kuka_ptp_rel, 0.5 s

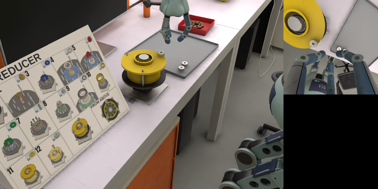R joints -8 18 114 -2 39 106, 414 59 169, 0 0 -100, -12 -99 0, 34, tips 0 -25 147, 22 12 147, -22 13 147. Torso joints 253. Base. Camera -3 918 657, 42 -67 -61, -85 -53 0

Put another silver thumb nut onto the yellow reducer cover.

PTP_REL {A1 9.41, A2 5.46, A3 3.98, A4 2.36, A5 -9.76, A6 -69.66}
GRIP(33.7)
